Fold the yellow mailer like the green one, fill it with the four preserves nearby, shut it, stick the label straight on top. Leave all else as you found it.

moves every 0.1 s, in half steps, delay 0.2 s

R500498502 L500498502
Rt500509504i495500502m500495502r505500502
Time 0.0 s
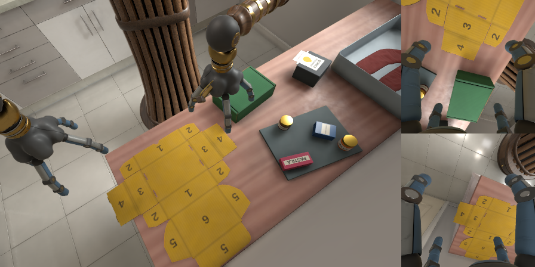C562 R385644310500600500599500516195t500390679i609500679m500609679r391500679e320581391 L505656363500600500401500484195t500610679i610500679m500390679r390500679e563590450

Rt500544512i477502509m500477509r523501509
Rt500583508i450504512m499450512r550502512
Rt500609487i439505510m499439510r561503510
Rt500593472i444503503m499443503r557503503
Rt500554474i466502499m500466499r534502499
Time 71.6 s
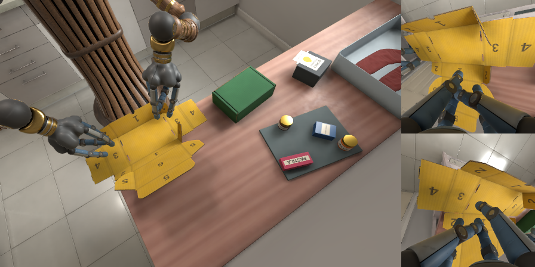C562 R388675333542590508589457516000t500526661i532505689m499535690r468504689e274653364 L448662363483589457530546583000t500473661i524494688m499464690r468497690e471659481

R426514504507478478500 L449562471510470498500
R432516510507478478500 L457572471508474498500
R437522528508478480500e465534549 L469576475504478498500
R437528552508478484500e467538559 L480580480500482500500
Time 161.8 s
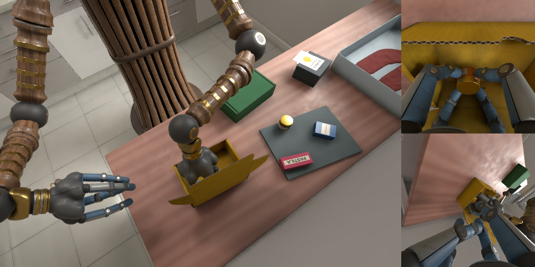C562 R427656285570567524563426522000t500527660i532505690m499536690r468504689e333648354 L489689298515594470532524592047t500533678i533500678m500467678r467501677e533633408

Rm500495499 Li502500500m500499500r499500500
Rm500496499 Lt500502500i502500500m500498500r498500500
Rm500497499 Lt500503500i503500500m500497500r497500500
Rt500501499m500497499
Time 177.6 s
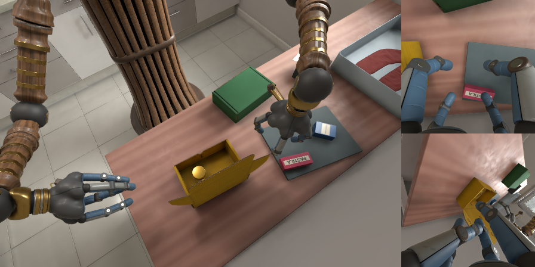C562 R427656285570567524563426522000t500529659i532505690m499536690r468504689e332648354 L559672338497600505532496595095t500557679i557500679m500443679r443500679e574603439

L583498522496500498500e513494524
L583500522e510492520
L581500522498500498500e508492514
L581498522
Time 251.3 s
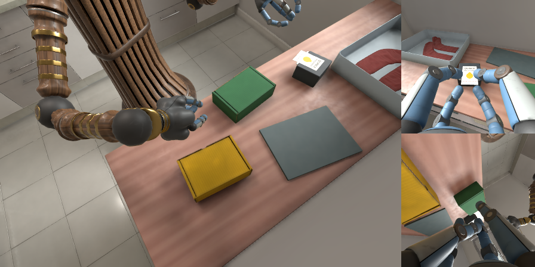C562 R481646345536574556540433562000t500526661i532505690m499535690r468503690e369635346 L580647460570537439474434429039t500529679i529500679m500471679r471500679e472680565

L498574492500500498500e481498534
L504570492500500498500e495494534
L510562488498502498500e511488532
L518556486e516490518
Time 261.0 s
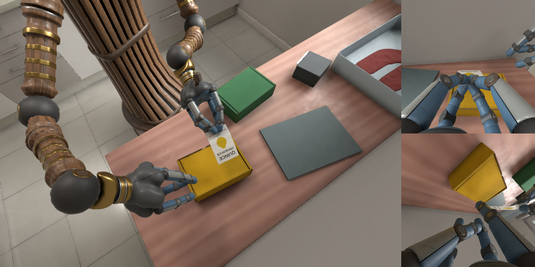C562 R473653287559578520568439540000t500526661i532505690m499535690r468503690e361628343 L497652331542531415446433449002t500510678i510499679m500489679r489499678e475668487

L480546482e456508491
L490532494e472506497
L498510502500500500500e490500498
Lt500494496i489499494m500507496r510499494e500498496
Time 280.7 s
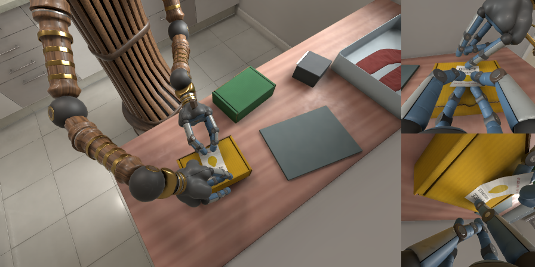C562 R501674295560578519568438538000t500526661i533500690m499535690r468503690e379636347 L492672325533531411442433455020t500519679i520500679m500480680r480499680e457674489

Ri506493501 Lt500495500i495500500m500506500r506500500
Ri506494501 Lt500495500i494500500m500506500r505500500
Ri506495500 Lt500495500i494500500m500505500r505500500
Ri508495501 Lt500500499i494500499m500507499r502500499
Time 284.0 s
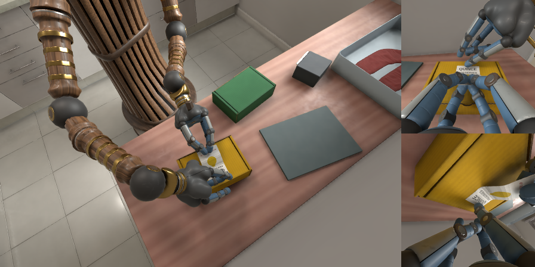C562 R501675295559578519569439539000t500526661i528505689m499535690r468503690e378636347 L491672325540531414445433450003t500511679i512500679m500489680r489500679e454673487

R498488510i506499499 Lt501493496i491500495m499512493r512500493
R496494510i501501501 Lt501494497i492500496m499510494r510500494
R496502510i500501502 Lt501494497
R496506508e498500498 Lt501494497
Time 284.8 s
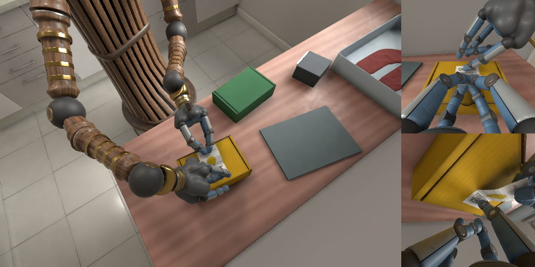C562 R499675298559578519569438539000t500526661i536508690m499535690r468503690e376638348 L490672325540531414445433450003t500511679i512500679m500489679r489500679e455673487

Ri497494500 L494496502t500501500i501500500m500499500r499500500
L494496502t500502500i501500500m500499500r499500500
Ri499492500 L494496502t500502499i502500499m500498499r498500499
Ri499491500 Lt500503499i503500499m500498499r498501499
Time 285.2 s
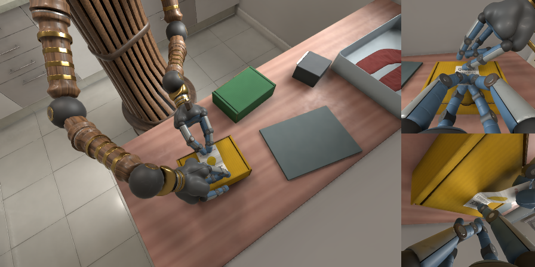C562 R499676298559578520568438539000t500526661i531512689m499535690r468503690e377638348 L490672325540531414445433450006t500512679i513500680m500487680r488499679e454673487

R502506502i499490500 L496498502t500504500i504500500m499497499r496501500
Ri499489500 L498498502t500503500r496501500
Lm499498499
Ri500488501 Lr499500500
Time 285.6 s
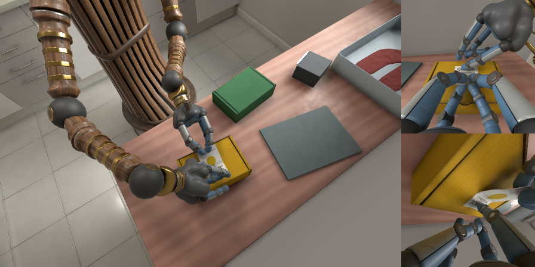C562 R499676298559578520568438539000t500526661i531512689m499535690r468503690e377638348 L489672325540531414445433450012t500515679i515500679m501483680r485499679e454673487

Ri499487501 L500498504m500500499
Ri500486501 L498498508m501501499
Ri500485500 L498498514
Ri501484500 L498498516m502503499r501500500
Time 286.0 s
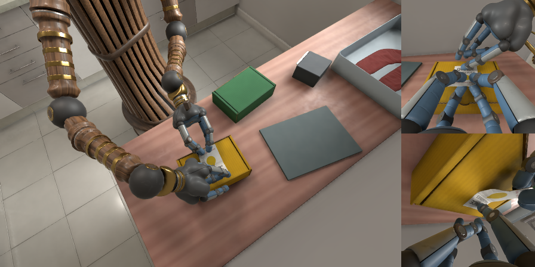C562 R499676298560578520568438539000t500526661i531512689m499535690r468503690e377638348 L489672325540531414445433450017t500517679i517500679m499480680r483500679e454673487

Ri500483500 L496496516
Ri500482500 L494496516m502505498
Ri499481500 L494496516m502507496
Ri498481500 L494496516m502509495
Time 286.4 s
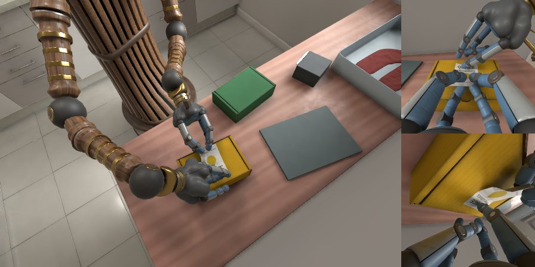C562 R500676298560578520568438538000t500526661i532511689m499535690r468503690e377638348 L488672327540531414445433450020t500517679i517500679m499477682r482499679e454675490

R500498502500500500500i497480500 L500498502500500500500m502510495r501500499
R500498502i497479500 L502496498m502510495
Ri498482499
hold
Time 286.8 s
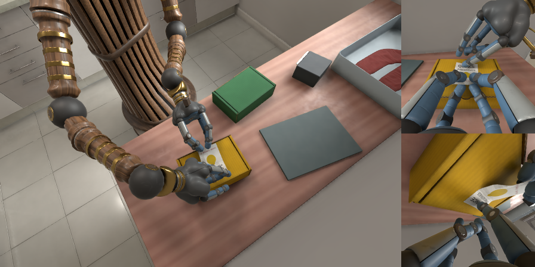C562 R500675298560577522568437537000t500526661i532504690m499535690r468503690e377637348 L488672328540531414445432450014t500517679i517500679m502483679r483500679e454675490

Ri500485499 Lm499505498
Ri502487500
Ri504489501 Lm499503499
R500506500 L498496506500498498500m499502499
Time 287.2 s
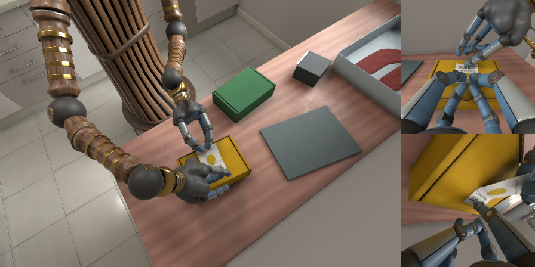C562 R500675298560577521568437537000t500526661i528501689m499535690r468503690e377637348 L488672328540531414445433450011t500517679i517500679m502486678r484500678e454675490

R502506498i505490501 L494496508m498501500
Ri505491501 L492498508m499501499
R500506502i505492501 L492498510m499501499
L494498512
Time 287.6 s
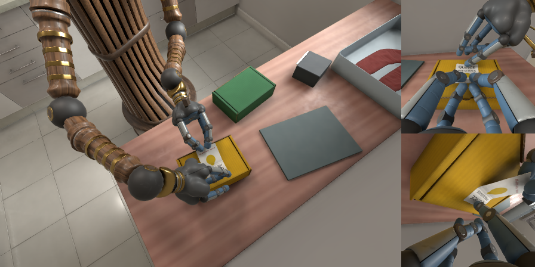C562 R500674297560577521568437537000t500526661i530501689m499535690r468503690e377637347 L488672328541531414445433450013t500517679i517500679m500484679r484500678e453675490

Ri505493501 L494498514
Ri506493501 L496502512m501499500
Ri506494501 L496502510
Ri506495501 Lr500500501
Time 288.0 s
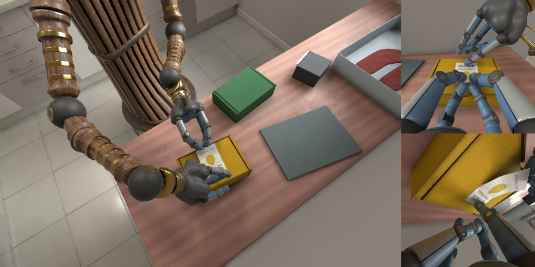C562 R500674297560577521568437537000t500526661i531502690m499535690r468503690e377637347 L486672330541531414445433450012t500517679i517500679m499485678r484500678e452676492

L500498504i500500499
R502504504i506495501
R502504504i506496501
Lt500501500m500499500r499500499
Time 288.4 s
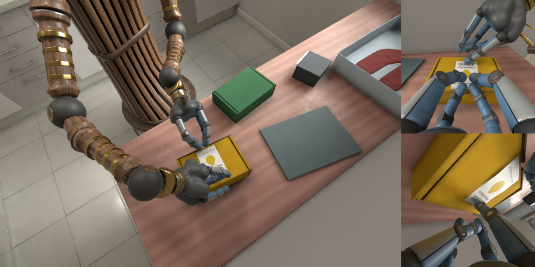C562 R500675297560577521568437538000t500526661i531503689m499535690r468503690e377637347 L486672331541531414445433450013t500517679i517500679m500484678r483500679e452676493

R502492504i506497501 L496494512t500507500i506500500m500493500r493500499
R500474506 L495488526t500512500i512500500m500488500r488500500
R487470528i503500501 L495480538t500516500i516500500m500483500r483500500
R465484559i497504500 L495474544500500500500i513500501m500487501
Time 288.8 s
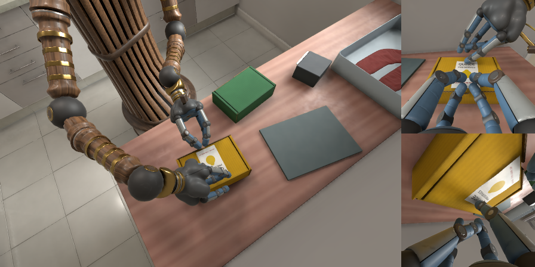C562 R500674297560578521568437538000t500526661i535500690m499535690r468503690e377636347 L486672333541531414445433450020t500520678i519500678m500481678r481500678e452677495

R467508559i495505499 L497470546502500502500
R485526528e484522516 L503464548504500502500
R498528508e498504504 L513460552504500502500
L519454556504498502500
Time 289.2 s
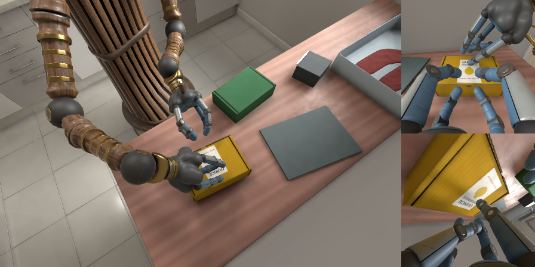C562 R494672307560578520568438538000t500526661i533504690m499535690r468503690e370643352 L485666342540532414445433449048t500534679i534500679m500466679r466500678e451680501

R500488502 L523446559504498502500
R498468504 L526442565506500502500
R491468522504500502500 L521454550
R477488551510500506500 L511478522
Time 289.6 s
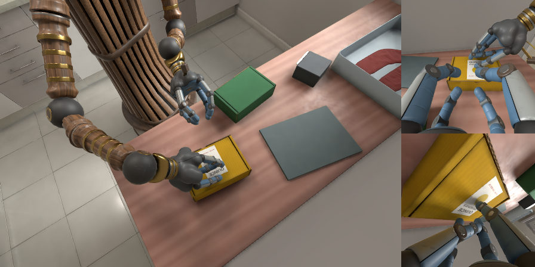C562 R494674307560578521568437538000t500526661i532505689m499535690r468503690e370642351 L489656355540536416447434447049t500534679i534500679m500466679r466500678e451681506

R479514547510500506500
R489532522
R498530506 L500498502
R500514504
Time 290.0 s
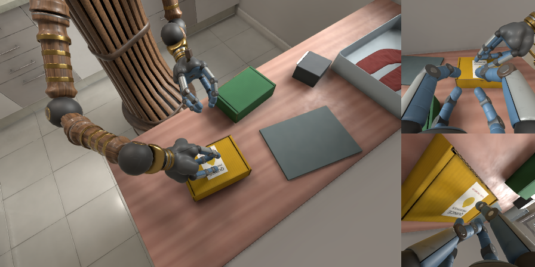C562 R491672314558578524570438535000t500526661i532505689m499535690r468503690e367645353 L491652359540537416447435446049t500534679i534500679m500466679r466500678e452682506

R500502504r500498500
hold
Rr500497500
Rr499496500
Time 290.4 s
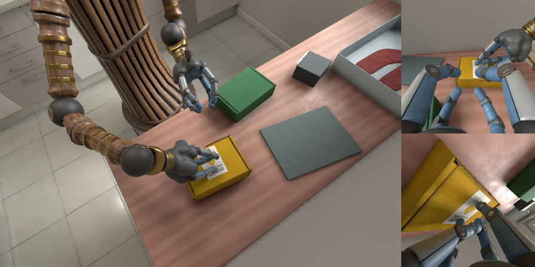C562 R490676314558578525570437535000t500526661i532505689m499535690r469506690e367647355 L491652359540537416447435446049t500534679i534500679m500466679r466500678e451681506

Rr497496500
R502504504r497495500
R502508504r498495500
Rr499494500
R502508504r501494500
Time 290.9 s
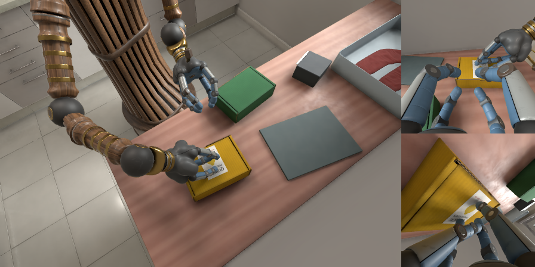C562 R491676314558578524570437535000t500526661i532506689m499535690r468506689e367647355 L491651359540537416447435446049t500534679i534500679m500466679r466500678e452681506

R502508502r499493501
R504506498i500498501
R508502492r500492500
R512498486i499497500r497491501
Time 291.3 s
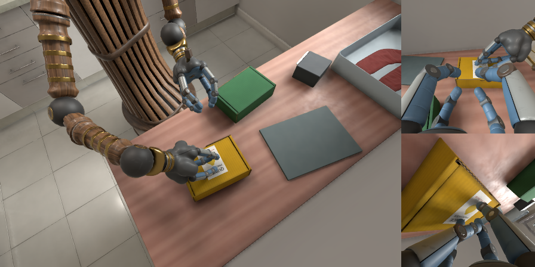C562 R491676314558578525569437535000t500526661i533507690m499535690r470506689e368647355 L491651359540537416447435446049t500534679i534500679m500466679r466500678e452681506

R510496486i499497500
Ri503499500r493493502
R500500500500500500500i503501500r492494502
Ri504501500r490494502
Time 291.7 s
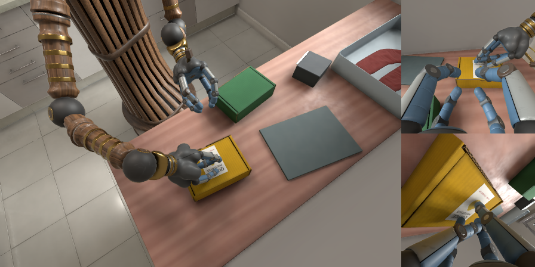C562 R493676311557578525570437535000t500526661i530504690m499535690r473503688e370645353 L491652359540537416447435446049t500534679i534500679m500466679r466500678e452681506

Rr490494502
R500488500i505500501r490494502e500488490
R500470500r492494502
R508468516r496499501
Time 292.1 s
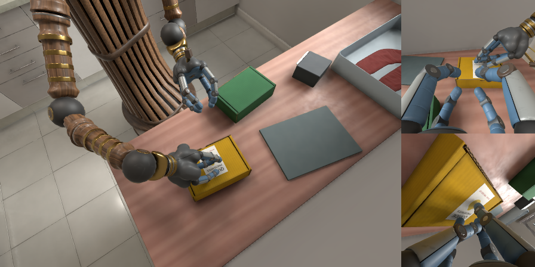C562 R493675311558578525570437535000t500526661i527505689m499535690r467500689e369644352 L491652359540537416447435446049t500534679i534500679m500466679r466500678e452682506

R523484539r503505500
R523512539i506500501r505506499
R511536522
R500534506
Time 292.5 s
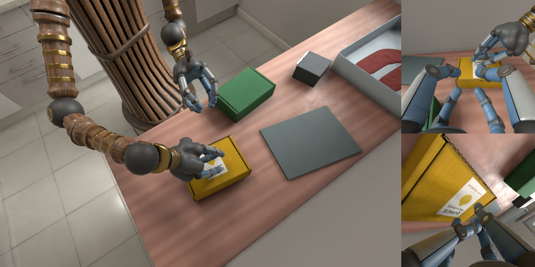C562 R496673316557578525570437535000t500526661i527505689m499535690r465502690e371645353 L491651359540537416447435446049t500534679i534500679m500466679r466500678e452682506

R498518502
R500492502i503500500m500497499
R502466502i506499501r499494501e504480482
R510460484496500500500e507470476
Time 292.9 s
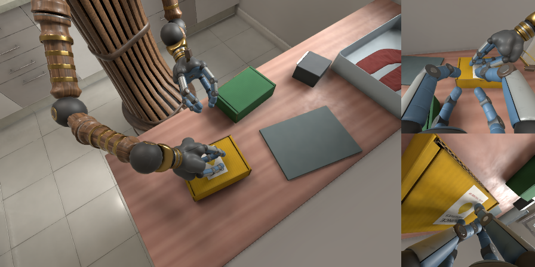C562 R496676317558578525569437535000t500526661i526506689m499535690r468506689e371647355 L491651359540537416447435446049t500534679i534500679m500466679r466500678e452682506

R519476460490500496500i508500501r500499500
R519500460490500496500r501501500
R510522480494500498500
R502524494r500501500
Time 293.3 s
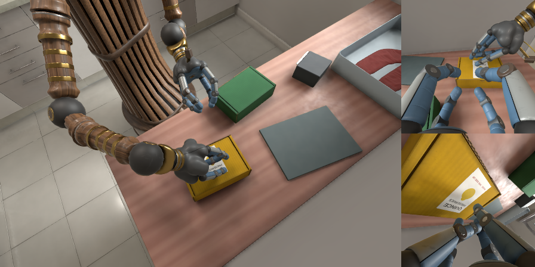C562 R500672310559578522569438538000t500526661i525505688m499534690r468503690e373642350 L491652359540537416447435446049t500534679i534500679m500466679r466500678e452682506

R500514500
R498494504
R498472504
R486468496
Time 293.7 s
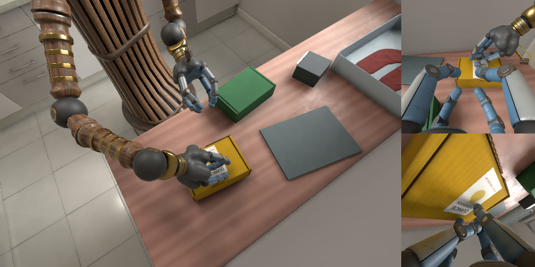C562 R500675309559578521568438538000t500526661i525505688m499534690r468504690e374643351 L491652359540537416447435446049t500534679i534500679m500466679r466500678e452682506

R468480487
R454492481500500498500
R447502479e468500503
R460516485
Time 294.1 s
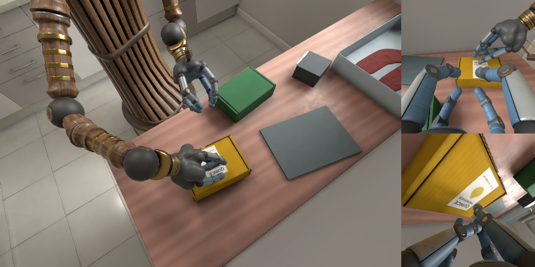C562 R495671306559578520568438538000t500526661i525505688m499534690r468504690e372642351 L491652359540537416447435446049t500534679i534500679m500466679r466500678e452682506

R482526494
R498524504
R502508504
R500486502
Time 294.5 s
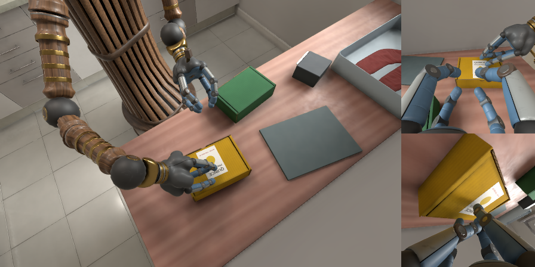C562 R489676304560577521568437538000t500526661i525505688m499534690r468504690e367644353 L491652359540537416447435446049t500534679i534500679m500466679r466500678e452681506

R498466502
R491468522504500504500
R479490551510500506500
R479518549510500504500
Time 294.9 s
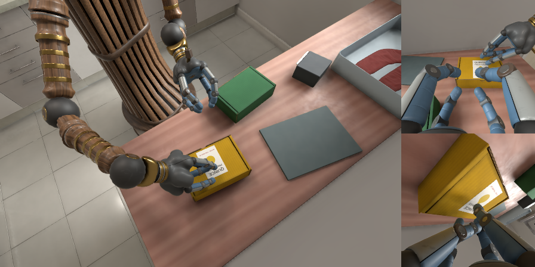C562 R488671305559578521569438537000t500526661i524505688m499534690r468504690e366643352 L491652359540537416447435446049t500534679i534500679m500466679r466500678e451681506

R489536524506500502500
R498534508e500508506
R500518502
Rr499495500
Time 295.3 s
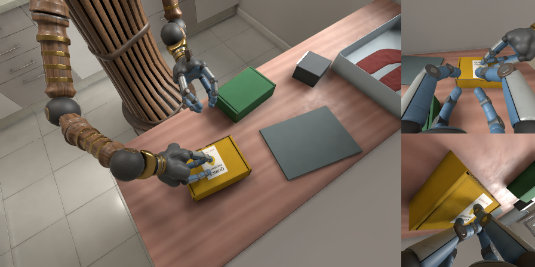C562 R485676311558578525570437534000t500526661i524505688m499534690r469508689e364647355 L491651359540537416447435446049t500534679i534500679m500466679r466500678e452682506

Rr499494500
Ri509498501r499493500
Ri510497501r499492501
Ri511497501
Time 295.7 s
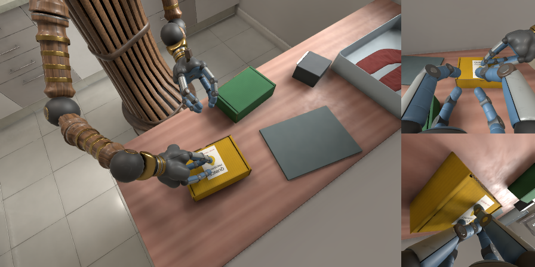C562 R485677311558577525569437534000t500526661i524507688m499534690r469509689e363647355 L491652359540537416447435446049t500534679i534500679m500466679r466500678e452682506

R502494504i512497501r499491501
R502474504i512496501r498490501
R500456500i509498501r498490500
R494448500i500501500r499499500
R486452498i495501500r500503500
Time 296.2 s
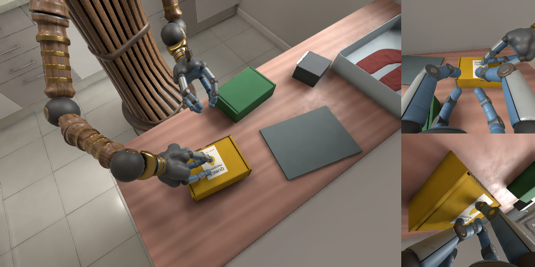C562 R485673311558578525570437534000t500526661i535504689m499534690r467500690e364645354 L491652359540537416447435446049t500534679i534500679m500466679r466500678e452682506

R474454491502500500500i495501500r501505500
R462454485i497501500e482472482
R452456481502498502500e476472485
R437458476502500502500e474476487
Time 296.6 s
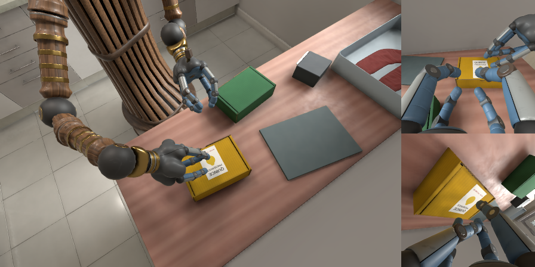C562 R482664310557578525570437534000t500526661i533505690m499534690r467502690e362643352 L491651359540537416447435446049t500534679i534500679m500466679r466500678e452682506

R429460472
R419458468502500500500
R411460464502498502500
R431472474502498502500
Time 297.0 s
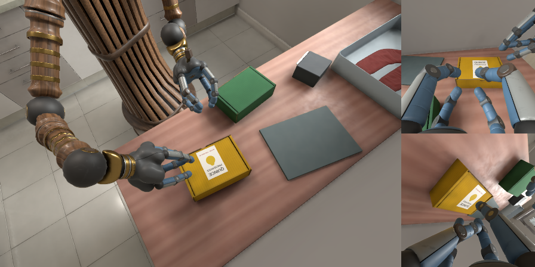C562 R466654303557578526571437533000t500526661i532505689m499534690r468503690e353637349 L491652359540537416447435446049t500534679i534500679m500466679r466500678e452682506

R472488491
R498496500
hold
R500498504500500500500
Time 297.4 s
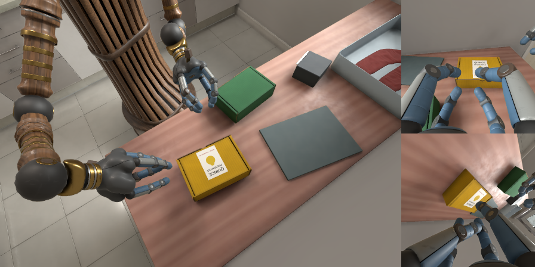C562 R455650298556578528571437533000t500526661i532505689m499534690r468503690e349634349 L491652359540537416447435446049t500534679i534500679m500466679r466500678e452682506

hold
hold
hold
hold
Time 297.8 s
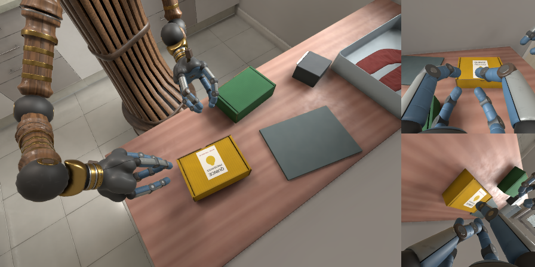C562 R455650298556578528571437532000t500526661i532505689m499534690r468503690e349635349 L491652359540537416447435446049t500534679i534500679m500466679r466500678e452682506

hold
hold
hold
hold
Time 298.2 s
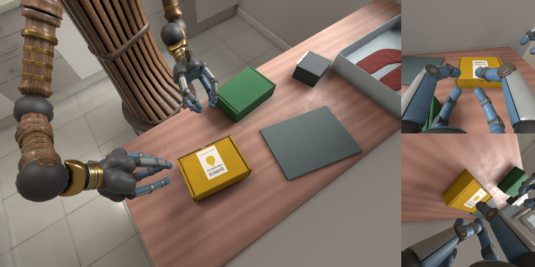C562 R455650298556578528571437532000t500526661i532505689m499534690r468503690e349635349 L491652359540537416447435446049t500534679i534500679m500466679r466500678e452682506

hold
hold
hold
hold
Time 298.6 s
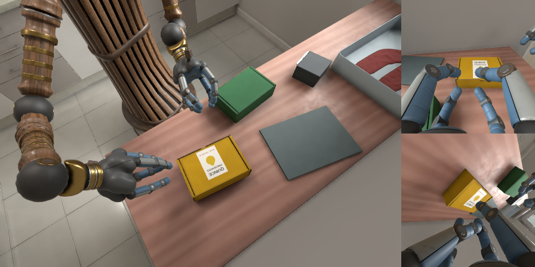C562 R455650298556578528571437532000t500526661i532505689m499534690r468503690e349635349 L491652359540537416447435446049t500534679i534500679m500466679r466500678e452682506

done
